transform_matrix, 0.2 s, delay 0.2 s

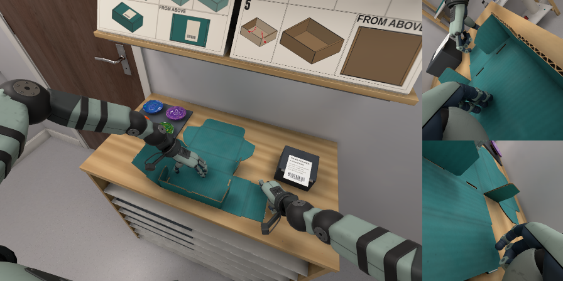R 515 -197 4, 20 0 -98, 77 62 16, 33, tips 12 8 92, 13 70 92, 5 37 62, -8 34 55. L 507 74 13, 3 -2 -100, -22 98 -2, 81, tips 14 6 103, 18 -89 104, 4 -90 106, -11 -90 102. Base. Camera 153 -125 645, 62 22 -75, 36 -93 2
right matrix: -0.604 0.772 0.197 0.515 0.788 0.615 0.005 -0.197 -0.118 0.159 -0.980 0.004; gripper: 0.033; thumb: 0.012 0.008 0.092; index: 0.013 0.070 0.092; middle: 0.005 0.037 0.062; ring: -0.008 0.034 0.055
left matrix: -0.976 -0.216 0.030 0.507 -0.217 0.976 -0.016 0.074 -0.026 -0.023 -0.999 0.013; gripper: 0.081; thumb: 0.014 0.006 0.103; index: 0.018 -0.089 0.104; middle: 0.004 -0.090 0.106; ring: -0.011 -0.090 0.102
base: 0.000 0.000 0.000

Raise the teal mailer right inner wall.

right matrix: -0.605 0.772 0.196 0.519 0.790 0.613 0.019 -0.186 -0.105 0.166 -0.980 0.002; gripper: 0.034; thumb: 0.012 0.006 0.093
left matrix: -0.977 -0.213 0.009 0.504 -0.213 0.977 0.013 0.075 -0.012 0.011 -1.000 0.001; middle: 0.003 -0.095 0.106
